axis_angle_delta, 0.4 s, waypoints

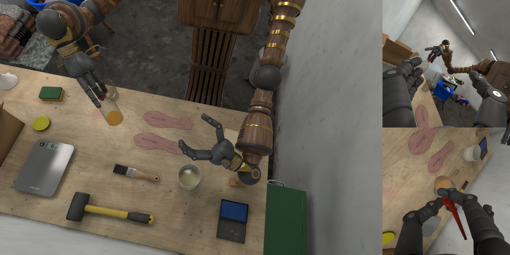R 563 -338 284, 37 44 -82, 54 62 57, 19, tips 0 -13 142, 23 -7 141, 0 23 147, -23 85 143. L 637 9 300, -31 -88 37, -75 46 47, 94, tips 0 57 145, 23 -55 147, 0 -55 147, -23 -55 147. Camera 915 26 936, -42 -4 -91, -20 98 4

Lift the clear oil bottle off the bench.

right position: -0.7 8.6 3.8; rotation: 0.70 -0.52 0.49 15.3; gripper: 0.4; thumb: 0.0 2.1 -1.1; index: 0.0 0.8 0.5; middle: 0.0 -3.8 -2.0; ring: 0.0 0.0 0.0
left position: -2.0 -3.0 -0.4; rotation: -0.81 -0.42 -0.42 5.4; gripper: 9.5; thumb: 0.0 0.0 0.0; index: 0.0 0.0 0.0; middle: 0.0 0.0 0.0; ring: 0.0 0.0 0.0
